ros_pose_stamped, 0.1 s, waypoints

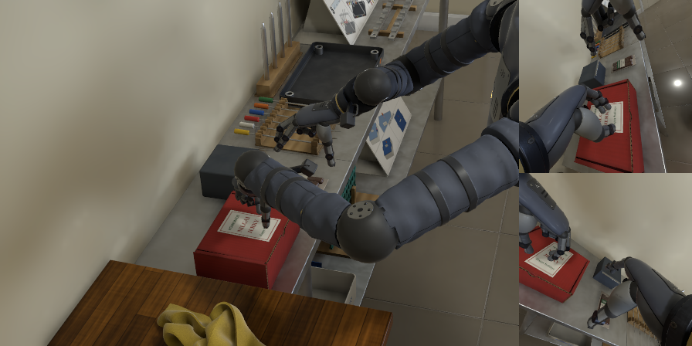R 497 -86 182, 20 -4 -98, 96 -19 20, 96, tips 15 -12 123, 24 106 124, 6 106 125, -10 41 65, -21 39 59. L 566 60 127, -1 -5 -100, -26 97 -5, 28, tips 15 -24 125, 23 -68 126, 6 -68 125, -10 -40 66, -21 -39 59. Camera 292 1419 1182, 16 -81 -57, -99 -15 -7
right_pose: {position: {x: 0.4973, y: -0.0861, z: 0.1818}, orientation: {x: 0.770, y: 0.630, z: 0.066, w: 0.078}}
right_gripper: {position: 0.0960}
right_thumb: {thumb_x: 0.0152, thumb_y: -0.0123, thumb_z: 0.1230}
right_index: {index_x: 0.0241, index_y: 0.1058, index_z: 0.1243}
right_middle: {middle_x: 0.0062, middle_y: 0.1062, middle_z: 0.1251}
right_ring: {ring_x: -0.0098, ring_y: 0.0406, ring_z: 0.0654}
right_little: {little_x: -0.0215, little_y: 0.0385, little_z: 0.0592}
left_pose: {position: {x: 0.5663, y: 0.0595, z: 0.1272}, orientation: {x: 0.130, y: -0.991, z: 0.027, w: 0.007}}
left_gripper: {position: 0.0283}
left_thumb: {thumb_x: 0.0145, thumb_y: -0.0244, thumb_z: 0.1249}
left_index: {index_x: 0.0234, index_y: -0.0677, index_z: 0.1256}
left_middle: {middle_x: 0.0063, middle_y: -0.0678, middle_z: 0.1253}
left_ring: {ring_x: -0.0099, ring_y: -0.0404, ring_z: 0.0658}
left_little: {little_x: -0.0212, little_y: -0.0391, little_z: 0.0593}

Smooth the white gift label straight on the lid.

right_pose: {position: {x: 0.4969, y: -0.0856, z: 0.1821}, orientation: {x: 0.770, y: 0.629, z: 0.069, w: 0.085}}
right_thumb: {thumb_x: 0.0154, thumb_y: -0.0123, thumb_z: 0.1230}
right_index: {index_x: 0.0240, index_y: 0.1058, index_z: 0.1245}
right_middle: {middle_x: 0.0061, middle_y: 0.1058, middle_z: 0.1249}
right_ring: {ring_x: -0.0098, ring_y: 0.0408, ring_z: 0.0648}
right_little: {little_x: -0.0214, little_y: 0.0383, little_z: 0.0593}
left_pose: {position: {x: 0.5565, y: 0.0891, z: 0.1520}, orientation: {x: 0.129, y: -0.991, z: 0.026, w: 0.008}}
left_gripper: {position: 0.0391}
left_thumb: {thumb_x: 0.0150, thumb_y: -0.0205, thumb_z: 0.1248}
left_index: {index_x: 0.0234, index_y: -0.0732, index_z: 0.1256}
left_middle: {middle_x: 0.0063, middle_y: -0.0732, middle_z: 0.1253}
left_ring: {ring_x: -0.0099, ring_y: -0.0404, ring_z: 0.0660}
left_little: {little_x: -0.0211, little_y: -0.0391, little_z: 0.0596}
